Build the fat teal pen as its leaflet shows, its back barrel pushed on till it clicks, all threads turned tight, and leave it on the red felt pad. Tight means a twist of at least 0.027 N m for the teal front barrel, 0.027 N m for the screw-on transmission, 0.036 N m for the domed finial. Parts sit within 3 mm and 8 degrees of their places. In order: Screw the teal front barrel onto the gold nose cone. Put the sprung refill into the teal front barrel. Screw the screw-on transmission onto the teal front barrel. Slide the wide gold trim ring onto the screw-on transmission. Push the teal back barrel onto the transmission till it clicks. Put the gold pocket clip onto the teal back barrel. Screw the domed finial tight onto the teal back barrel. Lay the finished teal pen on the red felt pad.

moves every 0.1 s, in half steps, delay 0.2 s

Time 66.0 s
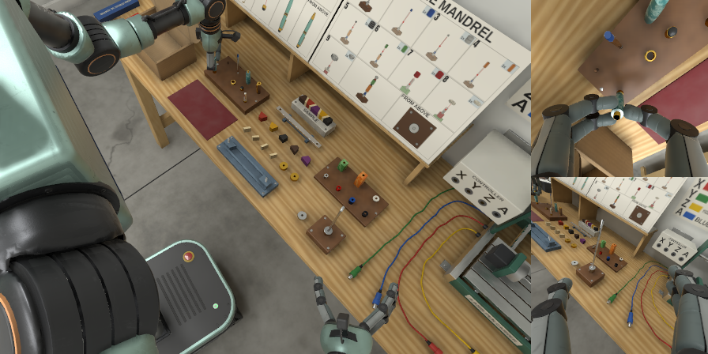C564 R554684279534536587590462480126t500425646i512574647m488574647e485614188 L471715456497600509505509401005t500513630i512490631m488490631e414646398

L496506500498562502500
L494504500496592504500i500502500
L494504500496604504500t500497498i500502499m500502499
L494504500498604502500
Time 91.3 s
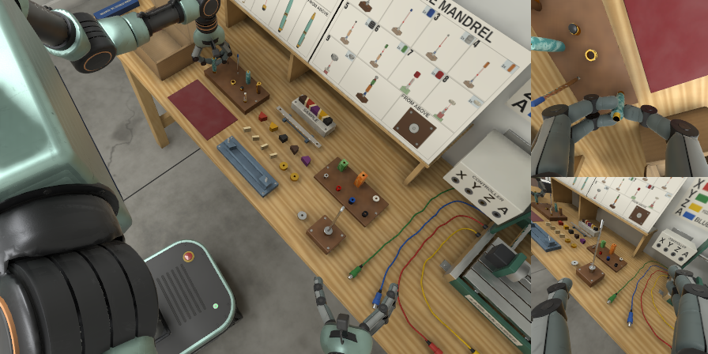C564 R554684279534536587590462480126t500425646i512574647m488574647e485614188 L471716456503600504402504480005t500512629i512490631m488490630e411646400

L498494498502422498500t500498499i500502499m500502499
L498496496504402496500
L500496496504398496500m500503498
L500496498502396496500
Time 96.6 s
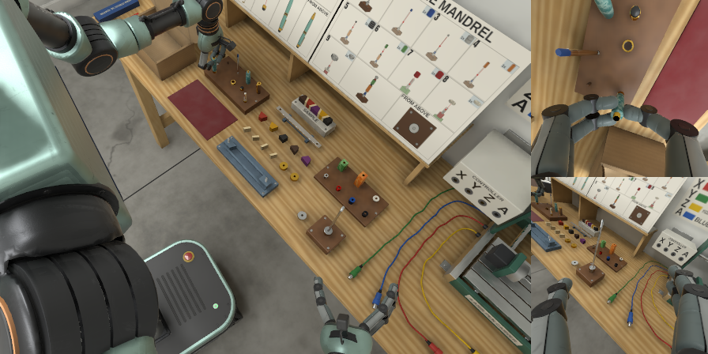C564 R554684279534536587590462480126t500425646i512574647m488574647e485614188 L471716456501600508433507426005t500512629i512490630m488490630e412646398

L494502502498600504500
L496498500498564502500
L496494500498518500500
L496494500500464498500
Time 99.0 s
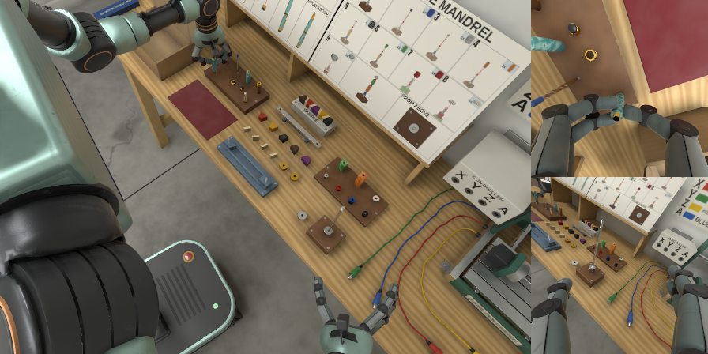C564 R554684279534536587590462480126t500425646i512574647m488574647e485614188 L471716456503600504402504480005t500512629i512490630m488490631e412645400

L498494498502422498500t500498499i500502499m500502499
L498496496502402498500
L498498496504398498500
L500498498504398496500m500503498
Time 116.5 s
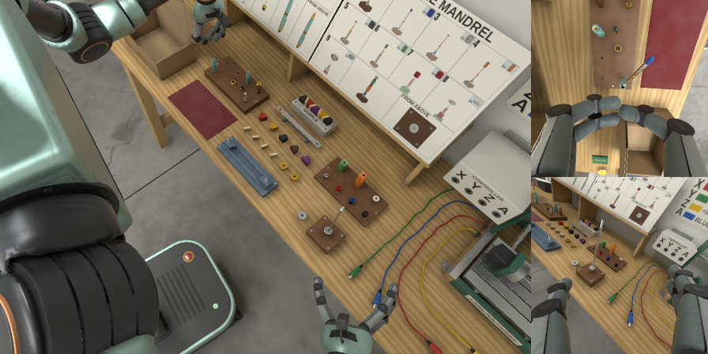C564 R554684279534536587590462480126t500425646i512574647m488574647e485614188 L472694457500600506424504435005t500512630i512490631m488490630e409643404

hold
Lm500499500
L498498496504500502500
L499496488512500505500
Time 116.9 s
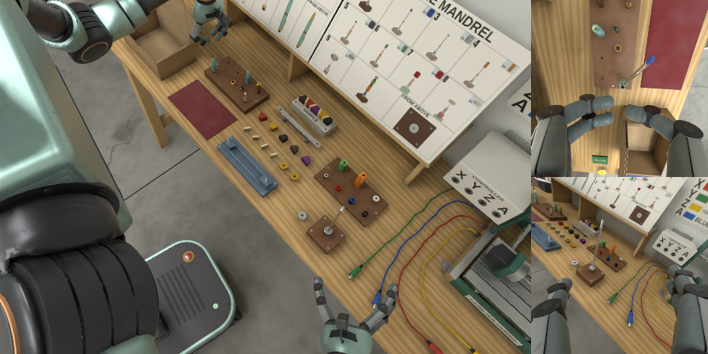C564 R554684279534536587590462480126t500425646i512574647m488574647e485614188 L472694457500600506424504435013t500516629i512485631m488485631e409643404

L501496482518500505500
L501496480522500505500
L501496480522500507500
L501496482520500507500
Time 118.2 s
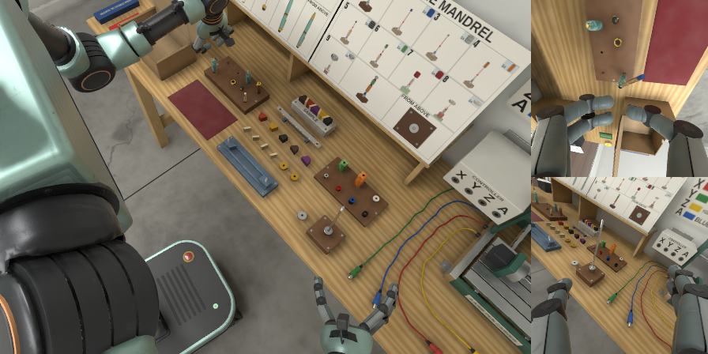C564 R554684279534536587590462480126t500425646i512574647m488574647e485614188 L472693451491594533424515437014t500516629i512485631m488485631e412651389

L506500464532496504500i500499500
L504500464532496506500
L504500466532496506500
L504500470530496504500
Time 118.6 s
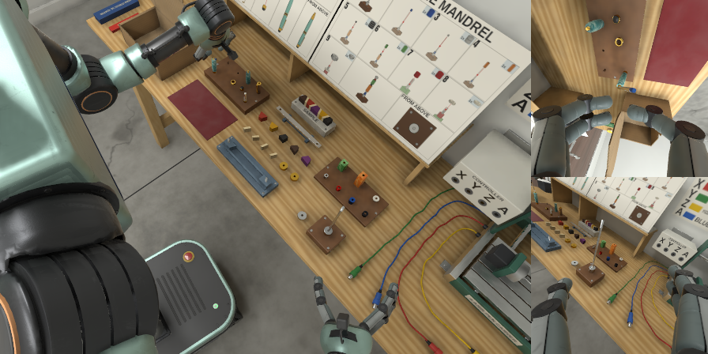C564 R554684279534536587590462480126t500425646i512574647m488574647e485614188 L474694445488586550425525439017t500518629i512483630m488483631e415656372

L504502474526498504500
L501500486518500503500
L498500494
hold
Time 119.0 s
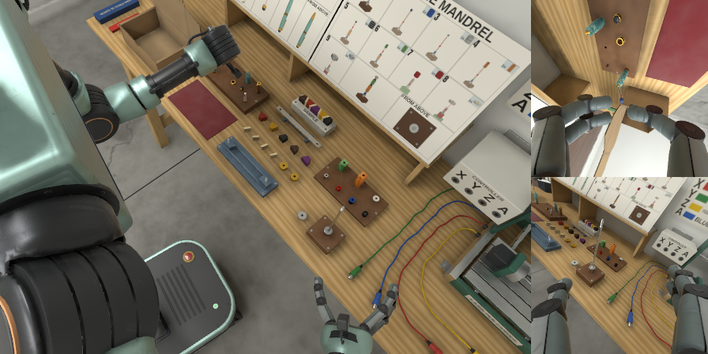C564 R554684279534536587590462480126t500425646i512574647m488574647e485614188 L475694439484574565425534443018t500518629i512483630m488483631e418657358

hold
hold
hold
hold
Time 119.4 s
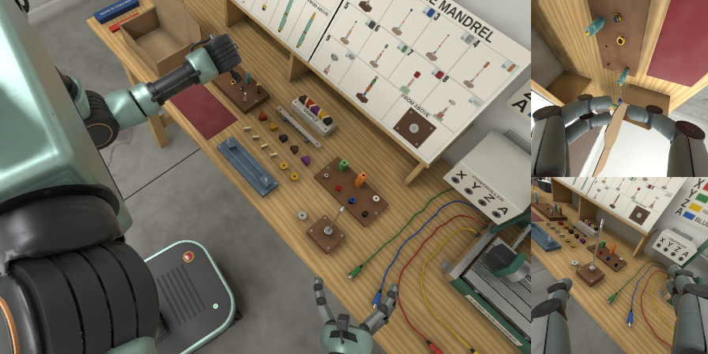C564 R554684279534536587590462480126t500425646i512574647m488574647e485614188 L475694439484573567425535444018t500518629i512483630m488483631e418657358

hold
L496500502
hold
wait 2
L495506508t500495500i500505500m500505500
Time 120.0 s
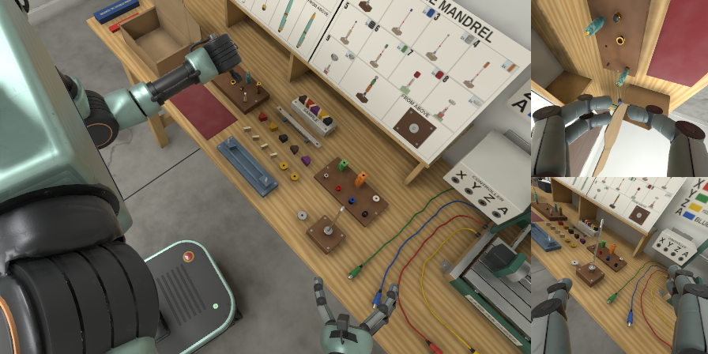C564 R554684279534536587590462480126t500425646i512574647m488574647e485614188 L475694439484573567425535444018t500518629i512483630m488483631e417657358

L493514516
L491516519t500495500i500505500m500505500
L493512516t500496500i500504500m500504499
L495506508t500500499i500501499m500502499
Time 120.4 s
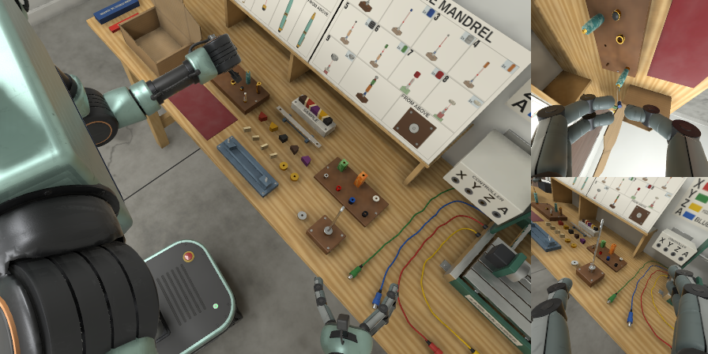C564 R554684279534536587590462480126t500425646i512574647m488574647e485614188 L474697442483573567425535444008t500513629i512488630m488488631e416657360

Lt500499500i500501500m500501500
L498498500t500500499i500501500m500501500
Lt500499501
Lt500499500m500502500
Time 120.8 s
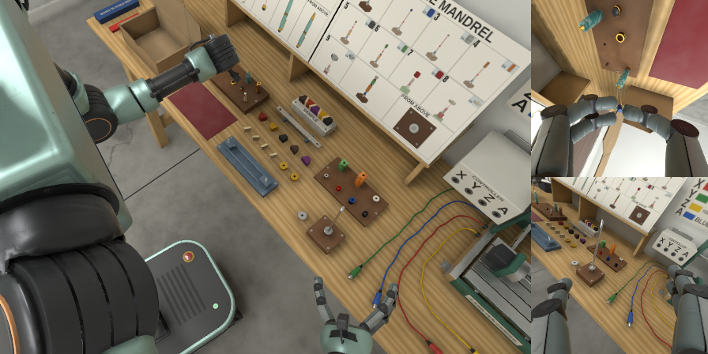C564 R554684279534536587590462480126t500425646i512574647m488574647e485614188 L474697443484573567425535444005t500512629i512490630m488490631e416657361

Lt500496500i500505500m500505500
Lt500495500
Li500505500m500505500
Lt500500499i500501499m500500499
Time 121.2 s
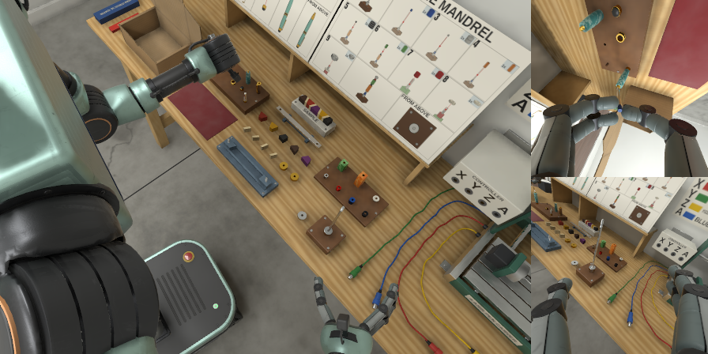C564 R554684279534536587590462480126t500425646i512574647m488574647e485614188 L474697443484573567425535444000t500509629i512492631m488493631e416657361

Lm500500499
hold
Lt500498499i500503499m500501500
hold
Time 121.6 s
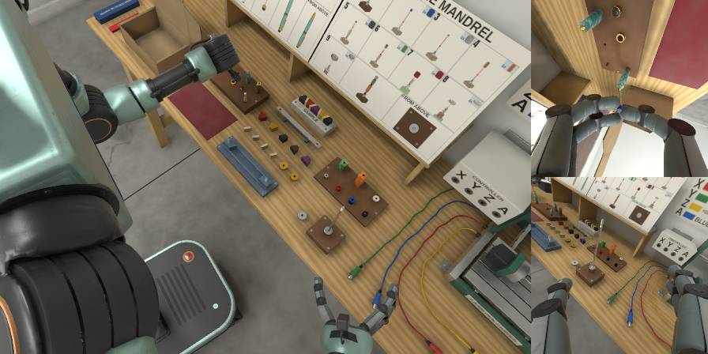C564 R554684279534536587590462480126t500425646i512574647m488574647e485614188 L474697443484573567425535444000t500510629i512493630m488495630e416657361

hold
hold
L498492500
L498486498498500500500
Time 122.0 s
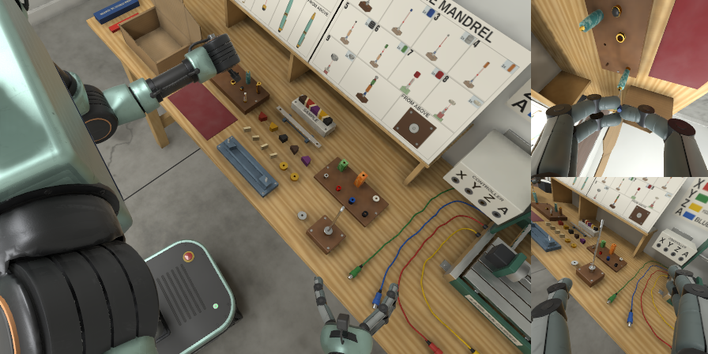C564 R554684279534536587590462480126t500425646i512574647m488574647e485614188 L474697443484573567425535444000t500509629i512493631m488495630e416657361

L496484504488498495500
L493484512478498493500
L493482520473500490500
L491482521469500490500
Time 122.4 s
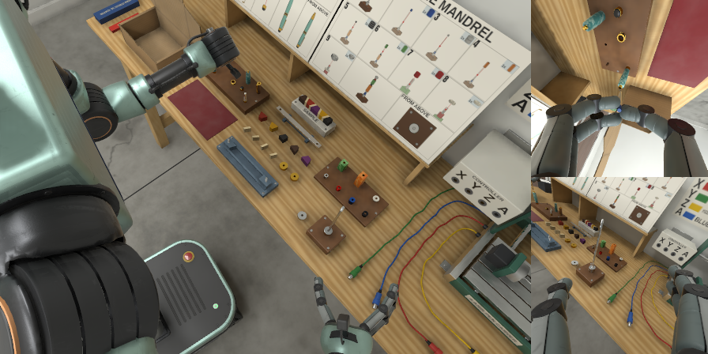C564 R554684279534536587590462480126t500425646i512574647m488574647e485614188 L474694443485578561426532440000t500509629i512493631m488495630e415657366

L490482523467500490500
L490482523467500490500
L490484525467500490500
L490486525467500490500
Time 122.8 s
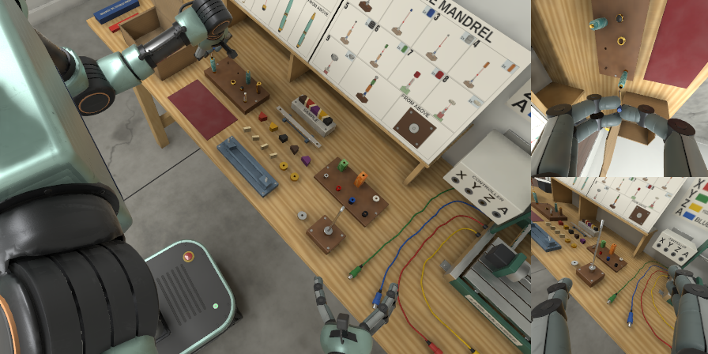C564 R554684279534536587590462480126t500425646i512574647m488574647e485614188 L473691447491591541428523434000t500509629i512493631m488495630e411654382

L490488525467500490500
L488488525465500490500
L488490525465500488500
L490492525467500488500
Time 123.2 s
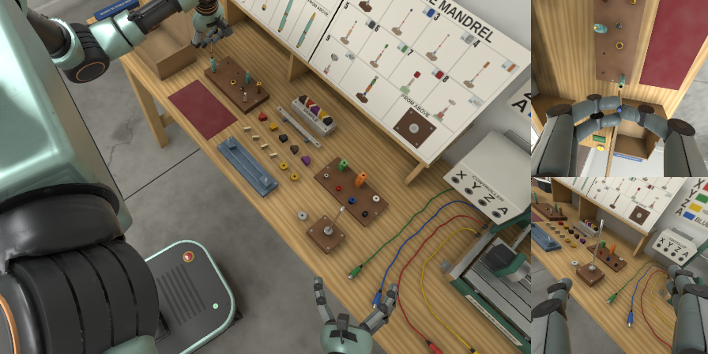C564 R554684279534536587590462480126t500425646i512574647m488574647e485614188 L471689452498598518429511430000t500509629i512493631m488495630e407646399

L490494523471500490500
L493494520474500492500
L495496510484500495500
hold
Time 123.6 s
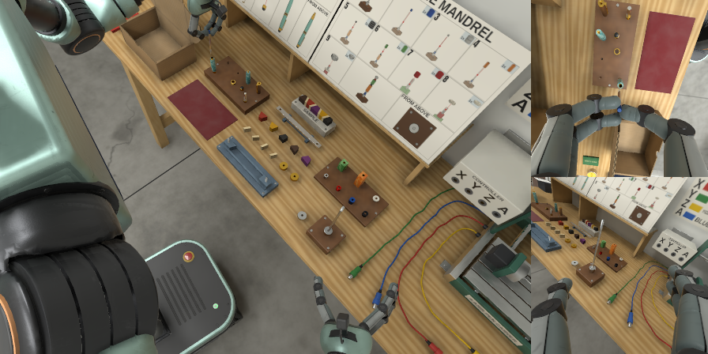C564 R554684279534536587590462480126t500425646i512574647m488574647e485614188 L470688457505600494430500428000t500509629i512493631m488495630e406639409

hold
hold
hold
hold
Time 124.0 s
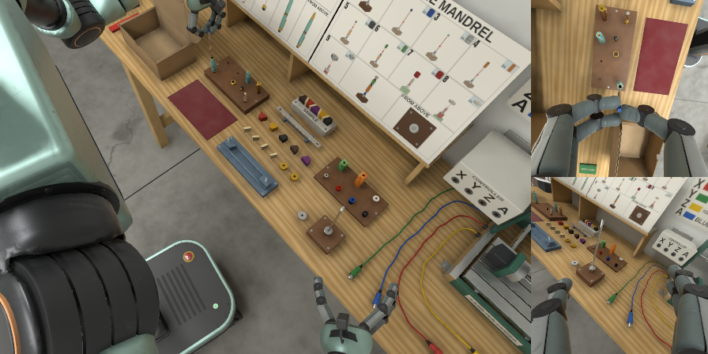C564 R554684279534536587590462480126t500425646i512574647m488574647e485614188 L469688457506600493430499429000t500509629i512493631m488495630e406638410

hold
L498498498
hold
L498498498
Lt500499500i500503498
L496504496502500494500
L493510489503500488500
L489514487503500486500
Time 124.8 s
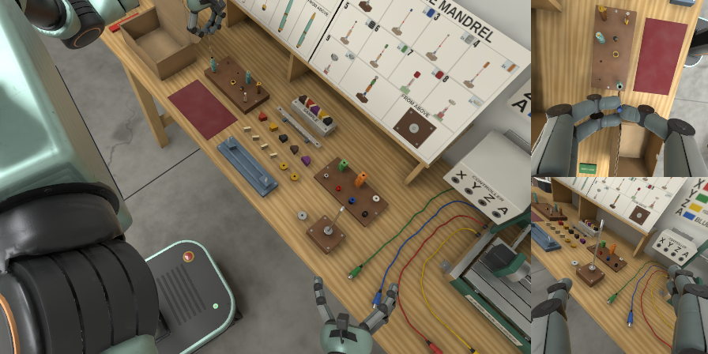C564 R554684279534536587590462480126t500425646i512574647m488574647e485614188 L470688457506600494430500429000t500509629i512493631m488495630e404639410

L492512493
L496514498
L500512500
L500510500
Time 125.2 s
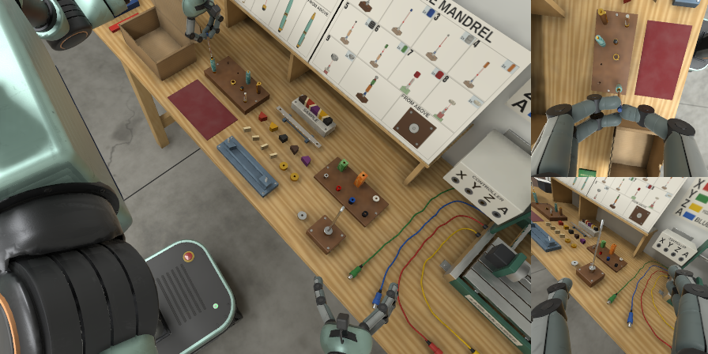C564 R554684279534536587590461480126t500425646i512574647m488574647e485614188 L469691455513599495430506429000t500509629i512493631m488495630e399639409

hold
hold
hold
hold
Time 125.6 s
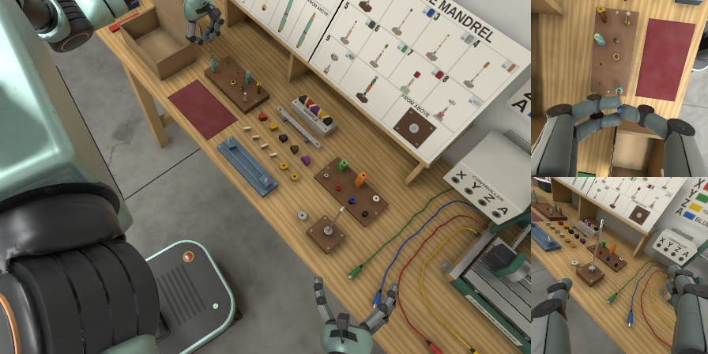C564 R555684279534536587590462480126t500425646i512574647m488574647e485614188 L469693455513599495430506429000t500509629i512493631m488495630e399640408

hold
hold
L498500500
L498506500
L498510500
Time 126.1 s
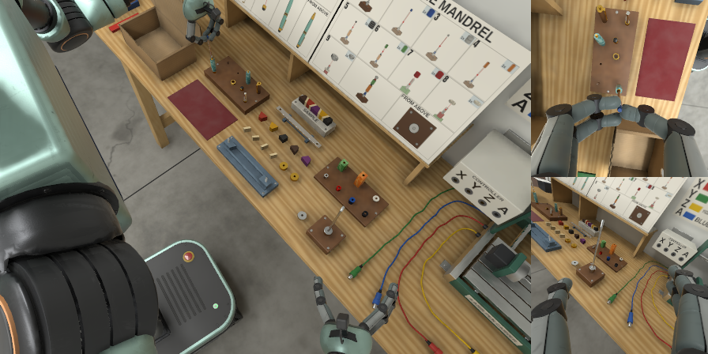C564 R554684279534536587590462480126t500425646i512574647m488574647e485614188 L469693455513599495430506429000t500509629i512493631m488495630e399640408

L498512500
L498510500
L498512500
L498512500
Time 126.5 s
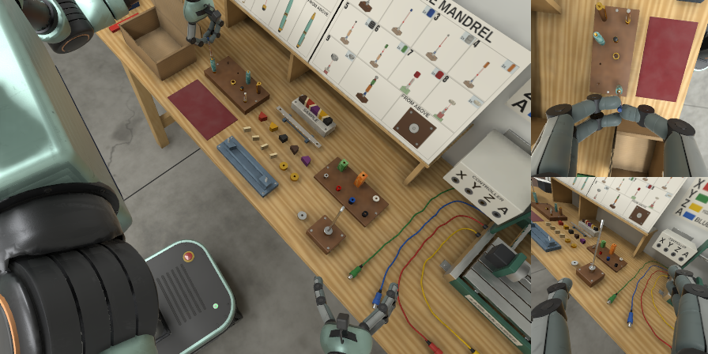C564 R554684279534536587590462480126t500425646i512574647m488574647e485614188 L469695456513599495430506429000t500509629i512493631m488495630e400640408

L500516500502500502500
L500520500504500504500
L500526500506500504500
L500530502510500507500
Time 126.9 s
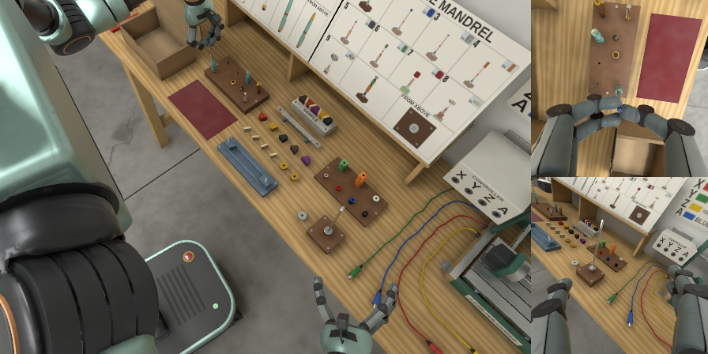C564 R554684279534536587590462480126t500425646i512574647m488574647e485614188 L469699456512599496430505429000t500509629i512493631m488495630e402642406

L498534502509500509500
L500534500510498507500
L500530500510498507500
L498528500510500507500
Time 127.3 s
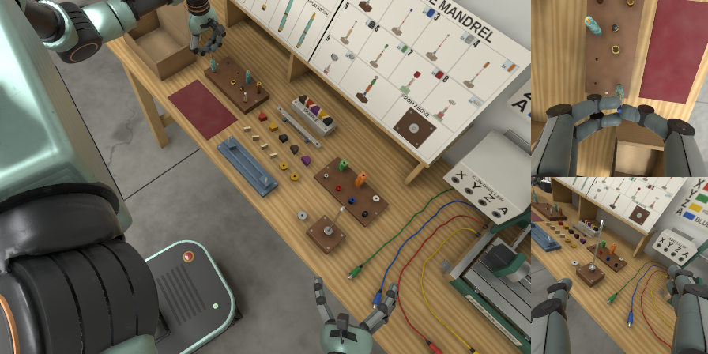C564 R554684279534536587590462480126t500425646i512574647m488574647e485614188 L469705456507600502430506429000t500509629i512493631m488495630e405644403

L498516500
L498506500
Lt500498499i500501500
L498498500
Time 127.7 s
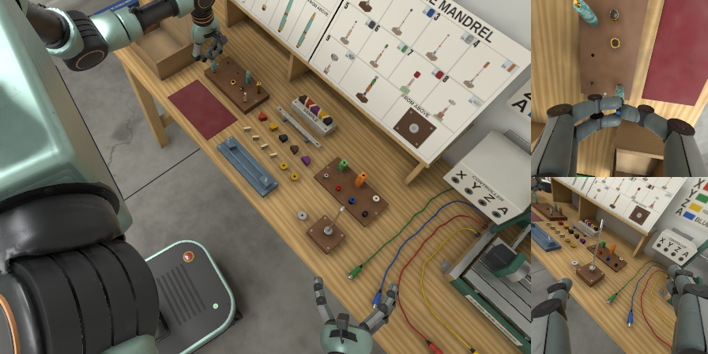C564 R554684279534536587590462480126t500425646i512574647m488574647e485614188 L469710456504600506430507429000t500509629i512494630m488495630e407645400

hold
hold
hold
Lm500501500
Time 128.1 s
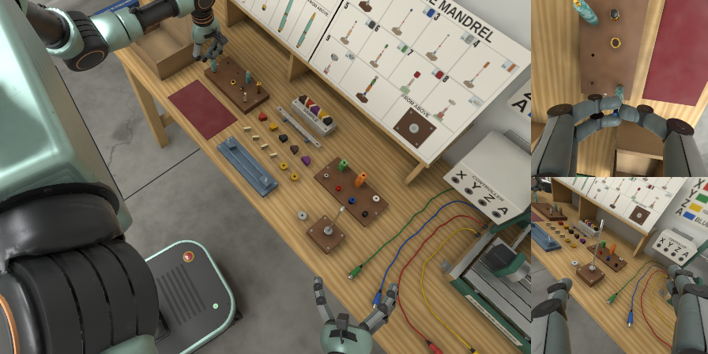C564 R554684279534536587590462480126t500425646i512574647m488574647e485614188 L469710457504600507430507429000t500507629i512495630m488496630e407645400

Lm500501500
Lt500501500i500498500m500498500
Lt500503501i500496501m500495501
Lm500495501
Lt500503501
Li500498500m500498500
Lt500504500i500496500m500496500
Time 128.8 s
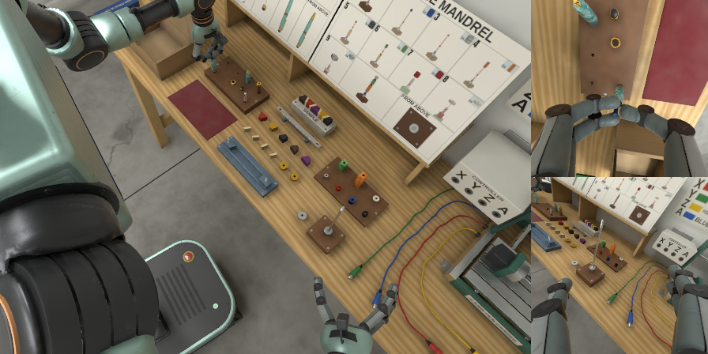C564 R554684279534536587590462480126t500425646i512574647m488574647e485614188 L469710457504600507430507429001t500510629i512492631m488492631e407645400

Li500496500
hold
hold
L498488500t500504500i500495500m500495500
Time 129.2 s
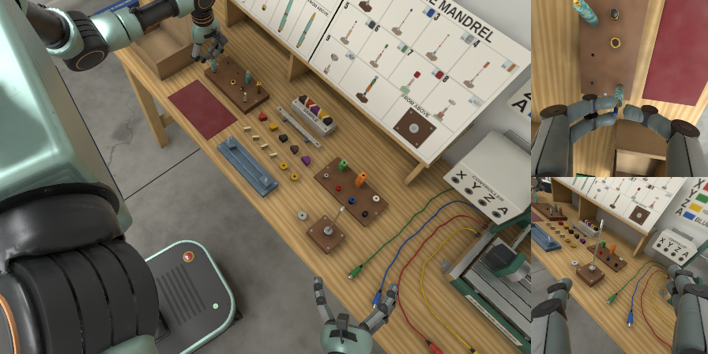C564 R554684279534536587590462480126t500425646i512574647m488574647e485614188 L469710457504600507430507429009t500514630i512487631m488488631e407645400

L498470500t500504500
L505464490500494500500
L520472471498486500500
L535490456496476502500
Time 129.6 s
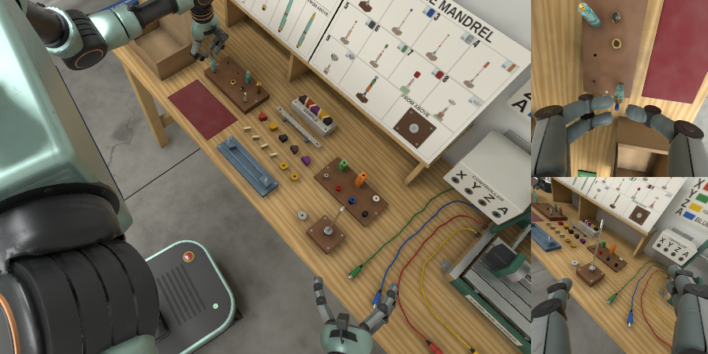C564 R554684279534536587590462480126t500425646i512574647m488574647e485614188 L470706456504600507431507428017t500517629i512483631m488483631e406645401

L541506453496470502500
L543518451496468502500
L546524447496468500500
L546524447496468500500
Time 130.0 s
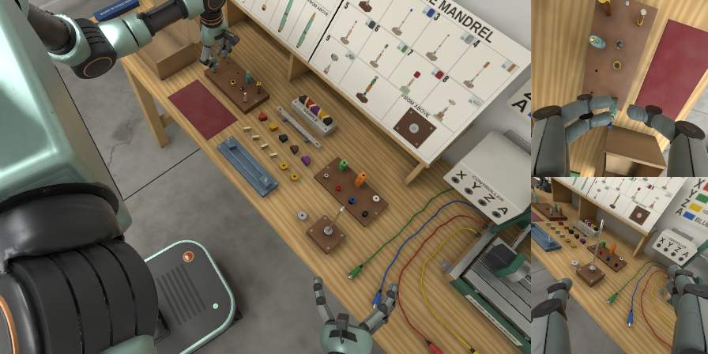C564 R554684279534536587590462480126t500425646i512574647m488574647e485614188 L479707445501600504449504414018t500518629i512483631m488483631e414648395

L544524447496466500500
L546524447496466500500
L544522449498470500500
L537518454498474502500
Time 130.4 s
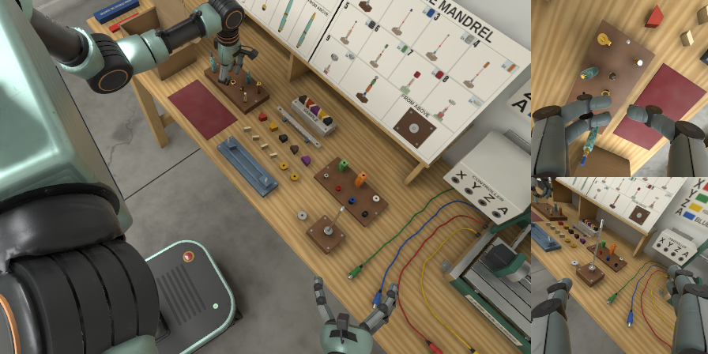C564 R554684279534536587590462480126t500425646i512574647m488574647e485614188 L488712435501600502469502405018t500518629i512483631m488483631e423650387

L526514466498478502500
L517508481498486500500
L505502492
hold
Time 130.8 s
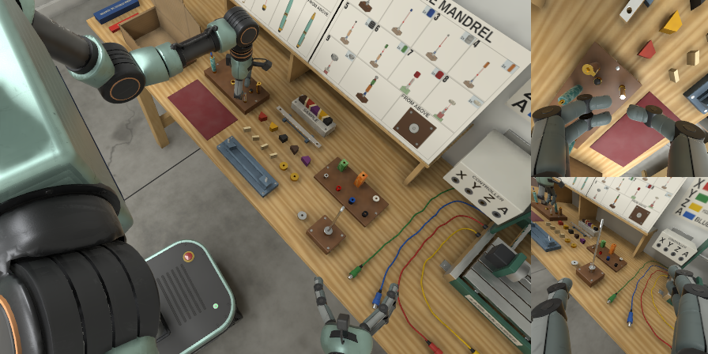C564 R555684279534536587590462480126t500425646i512574647m488574647e485614188 L495715427500600500484500401018t500518630i512483631m488483631e430649383

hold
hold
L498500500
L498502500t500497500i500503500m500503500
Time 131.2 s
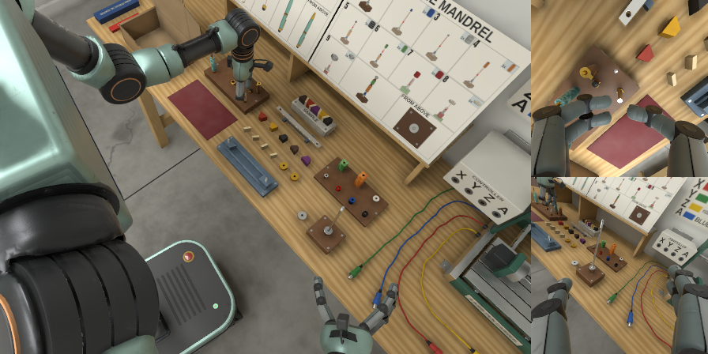C564 R554684279534536587590462480126t500425646i512574647m488574647e485614188 L495715427500600500484500401018t500518629i512483631m488483631e429650382

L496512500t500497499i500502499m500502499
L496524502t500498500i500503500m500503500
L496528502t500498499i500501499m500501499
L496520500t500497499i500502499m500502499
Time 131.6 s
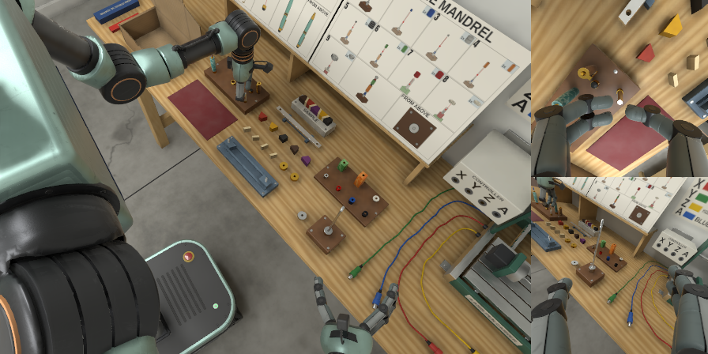C564 R554684279534536587590462480126t500425646i512574647m488574647e485614188 L495718427500600500484500401013t500515629i512485631m488485630e430649383

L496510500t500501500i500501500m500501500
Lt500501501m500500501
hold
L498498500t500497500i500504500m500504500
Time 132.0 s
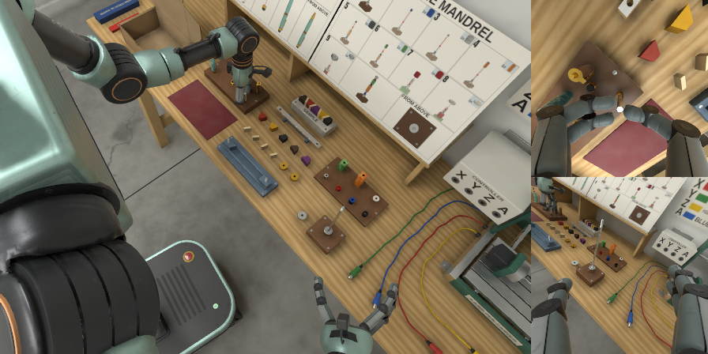C564 R554684279534536587590462480126t500425646i512574647m488574647e485614188 L494721427500600500484500401012t500515629i512486630m488486631e430649383

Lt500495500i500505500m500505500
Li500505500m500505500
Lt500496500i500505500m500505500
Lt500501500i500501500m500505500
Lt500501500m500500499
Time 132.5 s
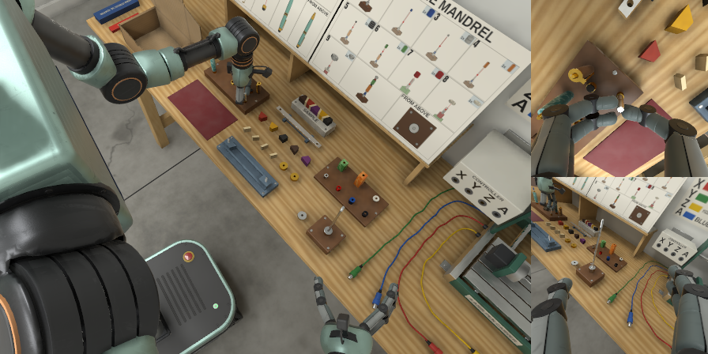C564 R554684279534536587590462480126t500425646i512574647m488574647e485614188 L495721427500600500484500401002t500510629i512491631m488491631e430649383

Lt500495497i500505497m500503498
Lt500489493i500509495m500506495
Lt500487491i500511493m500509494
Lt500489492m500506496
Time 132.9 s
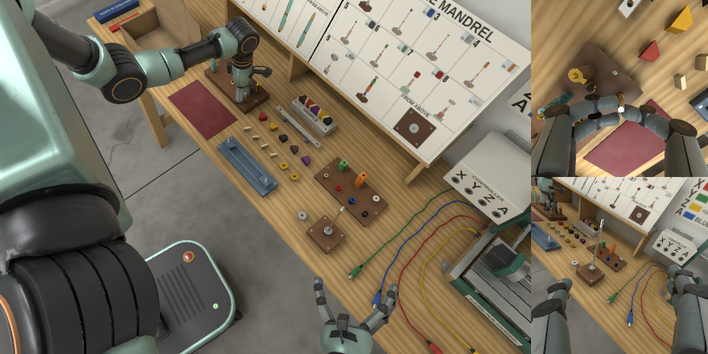C564 R554684279534536587590462480126t500425646i512574647m488574647e485614188 L495721427500600500484500401000t500510629i512491631m488495629e430649383

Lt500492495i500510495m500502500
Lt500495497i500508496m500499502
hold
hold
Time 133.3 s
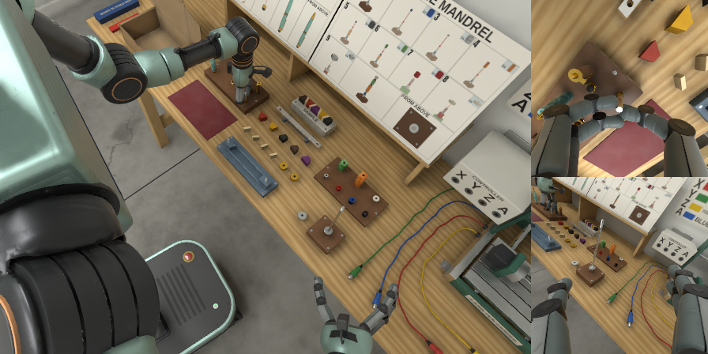C564 R554684279534536587590462480126t500425646i512574647m488574647e485614188 L495721427500600500484500401000t500509629i512490631m488499627e430649383

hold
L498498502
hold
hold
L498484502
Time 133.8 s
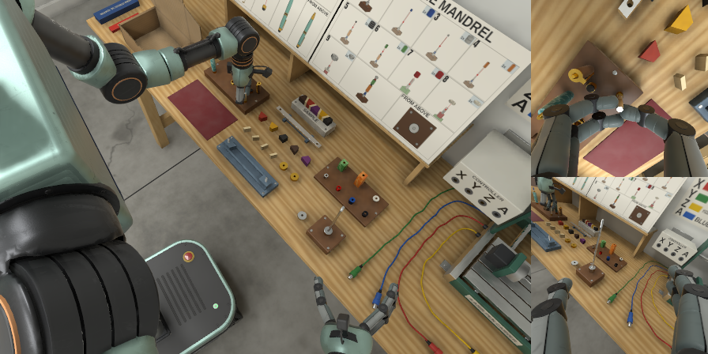C564 R554684279534536587590462480126t500425646i512574647m488574647e485614188 L495721427500600500484500401000t500509629i512490631m488498628e430649383

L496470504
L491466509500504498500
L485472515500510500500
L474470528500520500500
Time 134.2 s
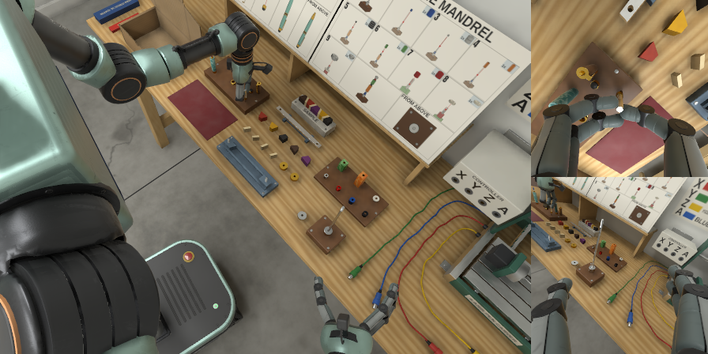C564 R554684279534536587590462480126t500425646i512574647m488574647e485614188 L494717428500600500483500401000t500509629i512490631m488498628e429650383

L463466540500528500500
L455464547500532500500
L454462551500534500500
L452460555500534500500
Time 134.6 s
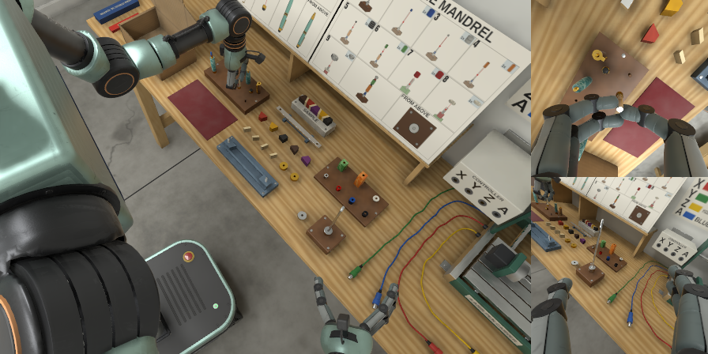C564 R554684279534536587590462480126t500425646i512574647m488574647e485614188 L488710436500600501466501406000t500509629i512490631m488498628e423649388

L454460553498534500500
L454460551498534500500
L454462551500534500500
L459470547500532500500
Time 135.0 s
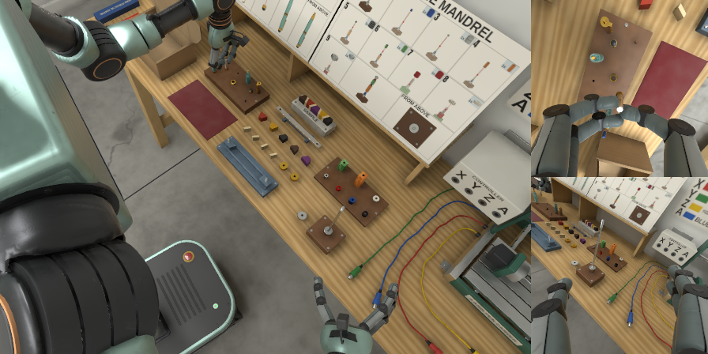C564 R554684279534536587590462480126t500425646i512574647m488574647e485614188 L478702447500600500443500418000t500509629i512490631m488498628e415646398

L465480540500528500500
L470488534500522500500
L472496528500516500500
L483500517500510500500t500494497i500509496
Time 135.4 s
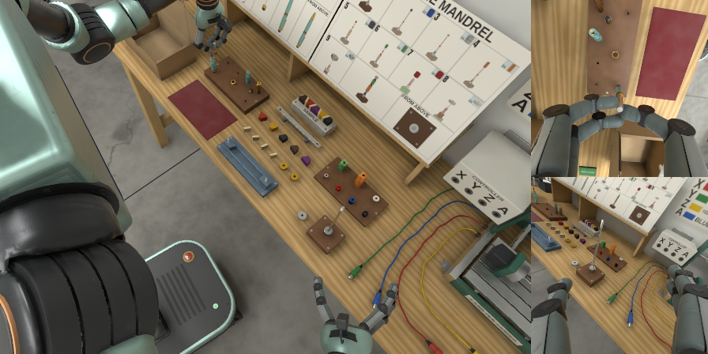C564 R554684279534536587590462480126t500425646i512574647m488574647e485614188 L471697456500600500427500431000t500509629i512490631m488498628e410642405

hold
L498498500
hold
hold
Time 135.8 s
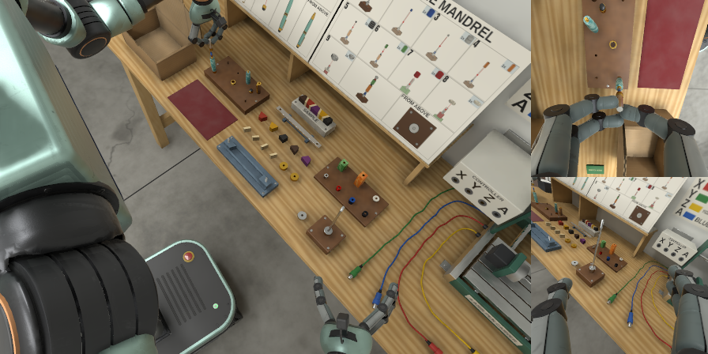C564 R554684279534536587590462480126t500425646i512574647m488574647e485614188 L469697458500600500424500435000t500509630i512490632m488498628e409642406

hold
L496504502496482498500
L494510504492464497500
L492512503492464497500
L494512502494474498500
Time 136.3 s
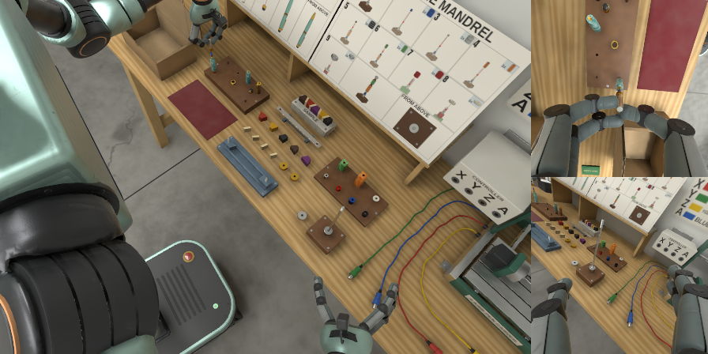C564 R554684279534536587590462480126t500425646i512574647m488574647e485614188 L468699459501600497433499426000t500509630i512490632m488498628e409641407

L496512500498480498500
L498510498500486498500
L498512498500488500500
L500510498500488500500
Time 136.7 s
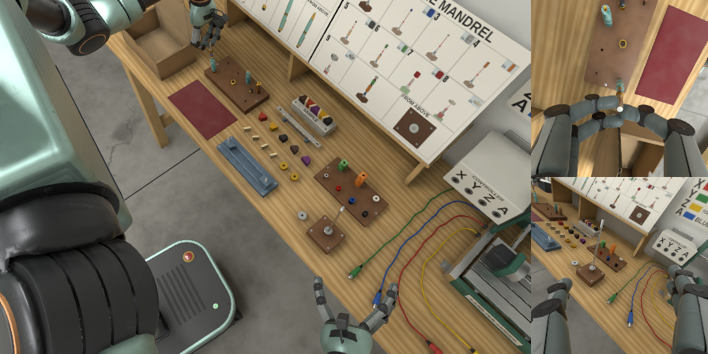C564 R554684279534536587590462480126t500425646i512574647m488574647e485614188 L468701459503600495446498416000t500509630i512490632m488498628e408641407

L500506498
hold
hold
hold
